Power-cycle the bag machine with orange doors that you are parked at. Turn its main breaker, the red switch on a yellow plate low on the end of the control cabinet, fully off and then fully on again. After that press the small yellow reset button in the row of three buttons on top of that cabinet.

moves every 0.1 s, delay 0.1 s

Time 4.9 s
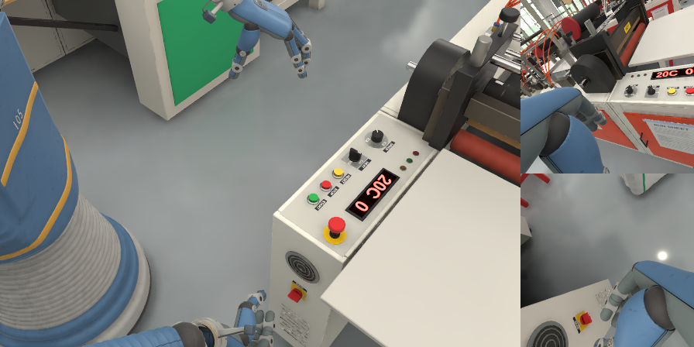C550 R501777375535536587521587456036t527543697i537605699m507605699r478606694e400650292 L504701512500600500400500492154t526517696i537333698m507332700r478331694e386564509

R507534505511511504500e501551505
R507532506511511504500e499552506
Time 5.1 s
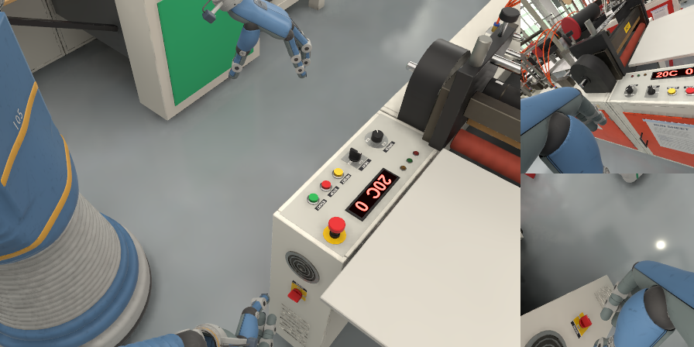C550 R502784376539531587515591461036t527544698i537605699m507606699r478606694e400658292 L504700512500600500400500492154t526517696i537333698m507332700r478331694e386564509

R508531506512510503500e497552507
R508530508512510503500e496553509
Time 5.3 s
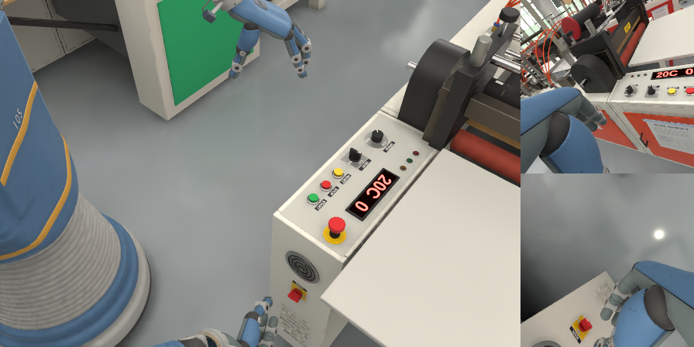C550 R504789377544526586510594466036t527544698i537605699m507606699r478606694e399666293 L504700512500600500400500491154t526517696i537333698m507332700r478331694e386564509

R509530509512510502500e495553511
R509528510512511502500
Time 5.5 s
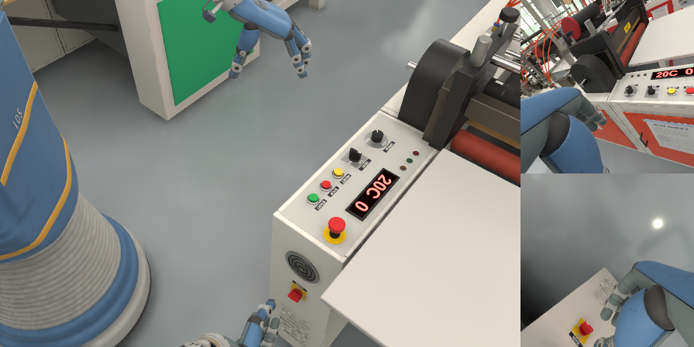C550 R505795378548521585506596473036t527544698i537605699m507606699r478606694e398675294 L504701512500600500400500492154t526517696i537333698m507332700r478331694e386564509

R511529512513511502500
R513529515514512502500e494557521
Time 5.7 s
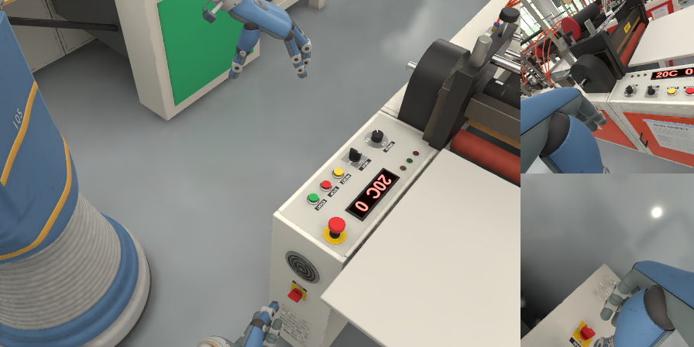C550 R507799380552515584504598480036t527544698i537605699m507606699r478606694e397683295 L504700512500600500400500492154t526517696i537333698m507332700r478331694e386564509

R514526517514511501500e495554524
R514519518512510500500
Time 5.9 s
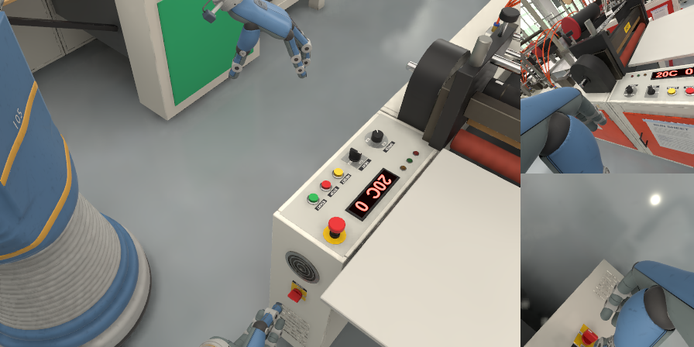C550 R510804382557509582501599488036t527544698i537605699m507606699r478606694e395693297 L504700512500600500400500492154t526517696i537333698m507332700r478331694e386564510

R510511514508507499500
R506504509
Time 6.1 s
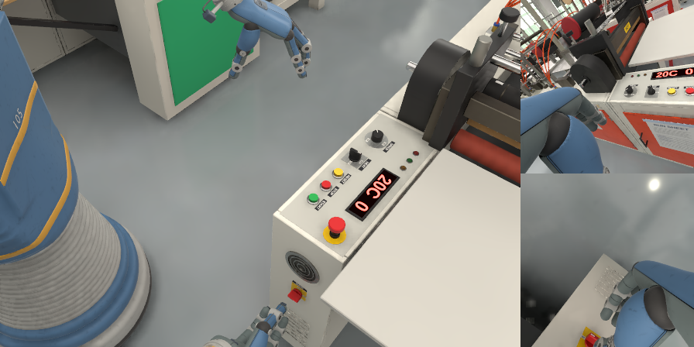C550 R512808384562503579500600496036t527544698i537605699m507606699r478606694e394701301 L504700512500600500400500492154t526517696i537333698m507332700r478331694e386564510

hold
R501497502500501500500
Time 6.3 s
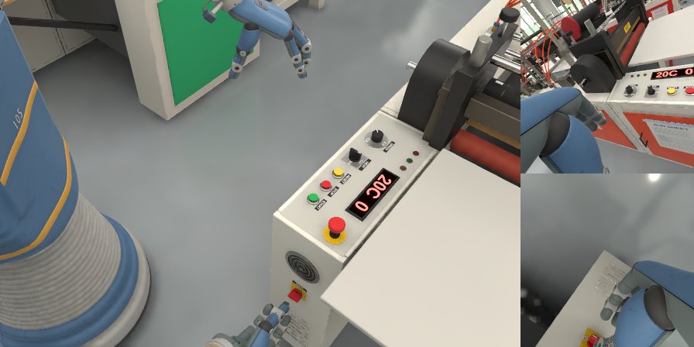C550 R514810386564500577500600500036t527544698i537605699m507606699r478606694e393705303 L504701512500600500400500492154t526517696i537333698m507332700r478331694e386564509

hold
hold
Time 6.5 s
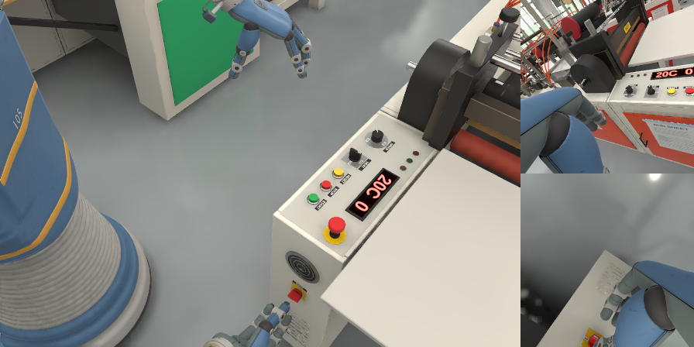C550 R514810386564500576500600500036t527544698i537605699m507606699r478606694e393705303 L504700512500600500400500492154t526517696i537333698m507332700r478331694e386564509

R503497506t500507499i500496500m500496500r500495500
R507497511
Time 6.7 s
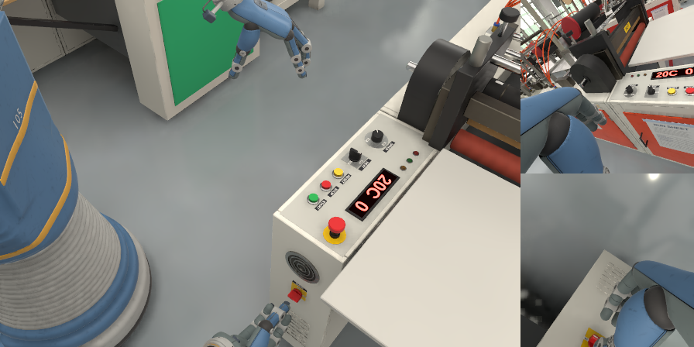C550 R514810386565500576500600500036t527544698i537605699m507606699r478606694e393705303 L504700512500600500400500492154t526517696i537333698m507332700r478331694e386564509

R512497518500499500500i500496500m500496500r500495500
R514497520t500503500i500496500m500496500r500495500
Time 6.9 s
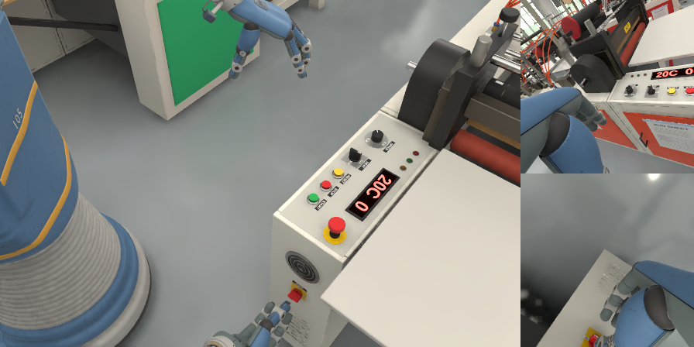C550 R515810388565500576500600500028t527549698i537602699m507603699r478603694e394705304 L504700512500600500400500491154t526517696i537333698m507332700r478331694e386564509

R514497520t500503500i500496500m500496500r500495500
R512498518i500496500m500496500r500495500
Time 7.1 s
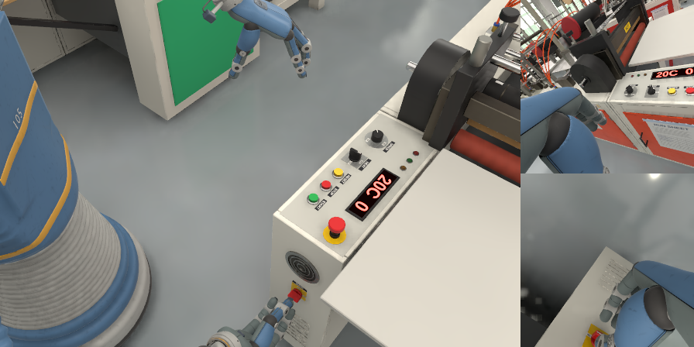C550 R518809391564500577500600500025t527551698i537601699m507601699r478600694e397705306 L504701512500600500400500491154t526517696i537333698m507332700r478331694e386564509

R510497513t499503500i500496500m500496500r500495500
R507498509t499503500i500496500m500496500r500495500
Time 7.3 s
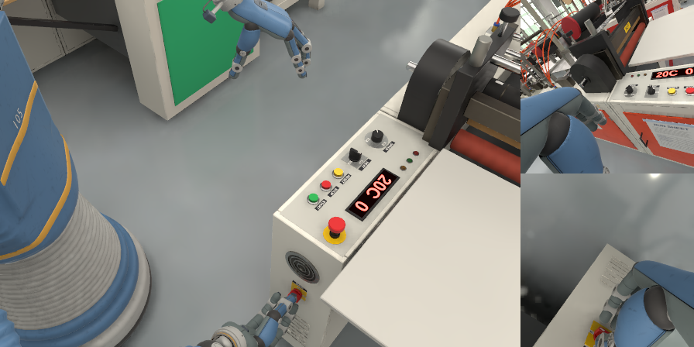C550 R520809394564500577500600500020t527552698i537598699m507599699r478597694e399706309 L504701512500600500400500492154t526517696i537333698m507332700r478331694e386564509

R504498506t500503500i500496500m500496500r500495500
R502498503t500504500i500496500m500496500r500495500
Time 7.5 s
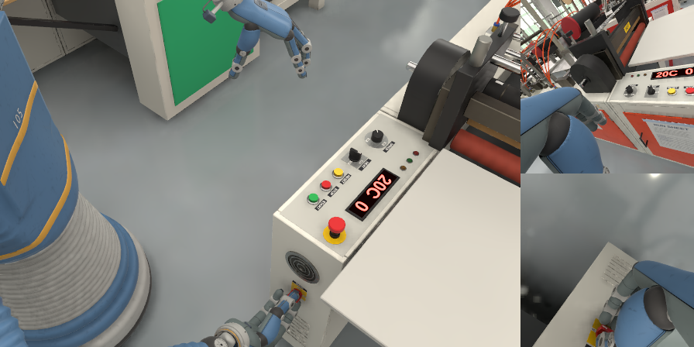C550 R521809396564500577500600500016t526554698i537595700m507596699r478593694e401706310 L504701512500600500400500492154t526517696i537333698m507332700r478331694e386564509

Ri500496500m500496500r500495500
Rt500504500i500495500m500496500r500495500
